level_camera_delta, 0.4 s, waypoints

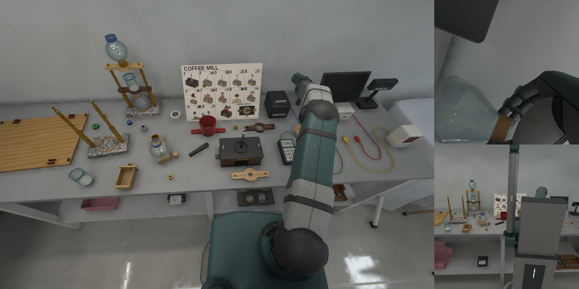R 491 624 848, 77 43 47, -52 0 86, 34, tips 15 22 124, 22 70 125, 4 70 125. Base. Head 4 56. Camera 789, 0 83 56, 100 0 0

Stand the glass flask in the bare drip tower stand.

R387399430500488500486t502528492i499482495m500490497 B500500500
